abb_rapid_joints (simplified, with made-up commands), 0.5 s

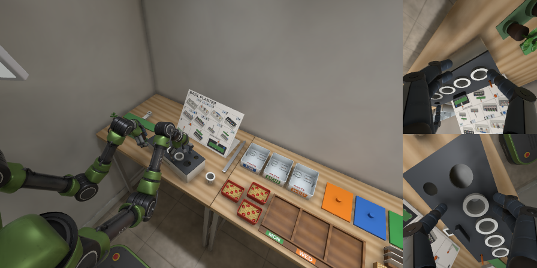R joints -19 39 85 -29 -94 -140, 686 -71 126, 1 1 -100, -86 51 -1, 80, tips 0 -49 146, 12 48 146, -12 48 147. L joints -11 23 113 -27 -91 -134, 641 158 151, 30 -13 -94, 73 67 15, 60, tips 0 39 145, 12 -38 147, -12 -38 147. Torso joints 578. Base. Camera 163 -526 976, 60 38 -71, 55 -83 2
T_ROB_R: MoveAbsJ [-18.9,38.7,85.3,-29.3,-93.7,-140.2], v10, fine, tool0;
T_ROB_R: g_MoveTo 80.1;
T_ROB_R: Set_thumb [0.0,-49.2,145.8];
T_ROB_R: Set_index [11.5,48.0,146.5];
T_ROB_R: Set_middle [-11.5,47.8,146.7];
T_ROB_L: MoveAbsJ [-10.6,23.2,113.4,-27.0,-91.1,-133.8], v10, fine, tool0;
T_ROB_L: g_MoveTo 59.6;
T_ROB_L: Set_thumb [0.0,38.7,145.1];
T_ROB_L: Set_index [11.5,-37.9,146.9];
T_ROB_L: Set_middle [-11.5,-38.0,146.6];
Set_torso [578.1];
Set_base [0.0,0.0,0.0];

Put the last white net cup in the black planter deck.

T_ROB_R: MoveAbsJ [-6.9,37.4,89.0,-26.1,-94.1,-145.7], v300, fine, tool0;
T_ROB_R: g_MoveTo 84.8;
T_ROB_R: Set_thumb [0.0,-51.3,145.6];
T_ROB_R: Set_index [11.5,50.6,146.2];
T_ROB_R: Set_middle [-11.5,50.3,146.5];
T_ROB_L: g_MoveTo 60.3;
T_ROB_L: Set_thumb [0.0,39.0,145.2];
T_ROB_L: Set_index [11.5,-37.6,146.9];
T_ROB_L: Set_middle [-11.5,-38.3,146.6];
Set_base [0.0,-0.1,0.0];
